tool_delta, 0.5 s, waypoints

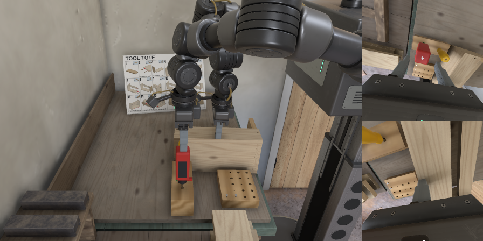R 137 559 847, 0 100 0, 5 0 100, 0. L 10 464 678, 0 100 0, -2 0 100, 64. Base. Camera 741, 0 51 86, 100 -1 0

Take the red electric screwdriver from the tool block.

R500500502499500499501 L500500540499500501500 B500500500
